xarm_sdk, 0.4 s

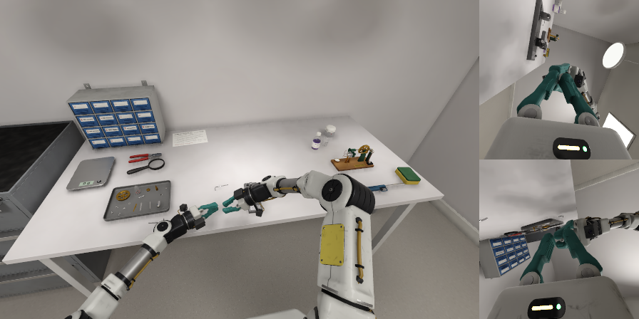R 536 -50 834, 9 84 -53, -99 11 1, 14. L 542 -3 836, 41 -91 0, 0 0 100, 2. Camera 28 -14 1493, 76 -13 -64, -17 -99 0
right.set_servo_cartesian([536.3, -49.7, 834.1, 179.4, 57.7, -96.5])
right.set_gripper_position(160)
left.set_servo_cartesian([541.8, -3.2, 835.7, 90.2, -0.1, 24.1])
left.set_gripper_position(18)

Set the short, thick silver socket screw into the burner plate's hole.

right.set_servo_cartesian([537.1, -34.6, 834.1, 179.4, 57.8, -96.5])
left.set_servo_cartesian([542.0, -3.1, 835.7, 90.2, -0.1, 24.2])
left.set_gripper_position(0)
